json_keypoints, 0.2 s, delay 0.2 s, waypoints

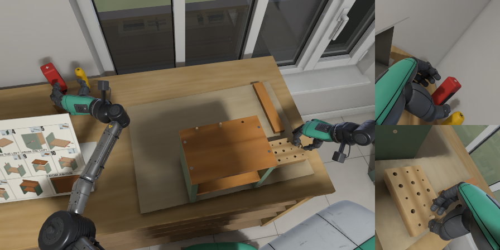R 466 -254 69, -1 0 -100, 71 70 0, 17, tips 15 31 124, 24 62 125, 6 63 125, -10 40 66, -21 39 59. L 645 522 227, 89 40 -21, 38 -92 -13, 52, tips 15 -13 124, 21 -80 125, 4 -81 125, -13 -81 121, -27 -82 109. Base. Camera 98 175 880, 50 -3 -87, -6 -100 1
{"right": {"points": [466.4, -254.3, 189.4, 452.5, -267.1, 69.5, 478.5, -241.3, 69.3], "thumb": [15.2, 31.0, 124.2], "index": [23.9, 62.4, 125.3], "middle": [6.0, 62.8, 125.3], "ring": [-9.6, 40.5, 65.6], "little": [-21.2, 39.4, 59.2]}, "left": {"points": [537.9, 473.8, 252.6, 658.6, 488.5, 222.4, 631.5, 554.6, 232.1], "thumb": [15.3, -13.3, 124.2], "index": [20.6, -80.0, 125.4], "middle": [4.0, -80.6, 125.3], "ring": [-12.9, -80.8, 121.4], "little": [-27.0, -82.2, 109.3]}, "base": [0.0, 0.0, 0.000]}

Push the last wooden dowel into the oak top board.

{"right": {"points": [466.4, -254.3, 180.1, 454.6, -265.2, 60.1, 476.9, -243.2, 60.0], "thumb": [15.2, 34.0, 124.2], "index": [23.9, 58.4, 125.3], "middle": [6.0, 58.8, 125.3], "ring": [-9.8, 40.2, 64.9], "little": [-21.0, 39.4, 59.3]}, "left": {"points": [537.4, 474.6, 253.0, 658.5, 487.8, 223.2, 631.6, 554.8, 232.3], "thumb": [15.2, -13.4, 124.2], "index": [20.7, -79.8, 125.4], "middle": [3.8, -80.5, 125.0], "ring": [-12.9, -81.0, 121.4], "little": [-27.0, -82.0, 109.3]}, "base": [0.4, 0.0, 0.000]}
